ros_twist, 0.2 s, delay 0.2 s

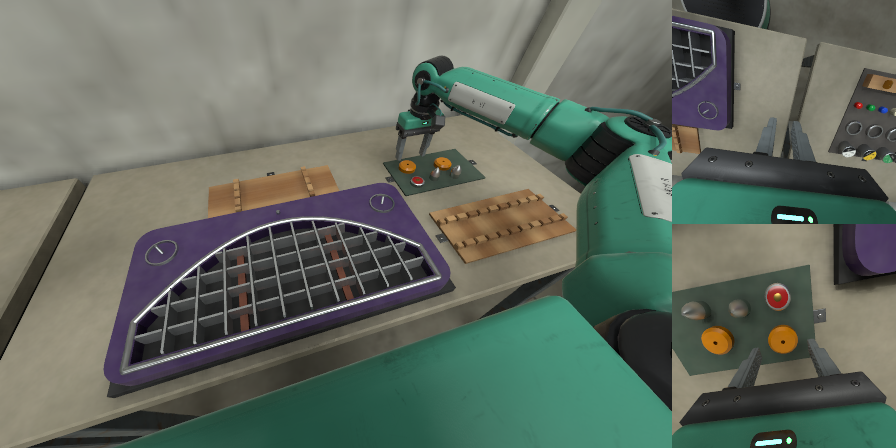R 666 -419 914, 0 1 -100, -1 100 1, 68. L 413 483 1107, 0 0 -100, -1 100 0, 22. Base. Head -17 50. Camera 128 -22 1343, 61 -19 -77, -29 -96 0

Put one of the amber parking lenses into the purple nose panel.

right_twist: {linear: {x: 0.003, y: -0.003, z: -0.063}, angular: {x: 0.00, y: 0.00, z: 0.00}}
right_gripper: {position: 0.068}
left_twist: {linear: {x: -0.002, y: -0.001, z: 0.001}, angular: {x: 0.00, y: 0.00, z: 0.00}}
left_gripper: {position: 0.022}
cmd_vel: {linear: {x: 0.000, y: 0.000}, angular: {z: 0.00}}
head: {pan: 0.00, tilt: 0.00}
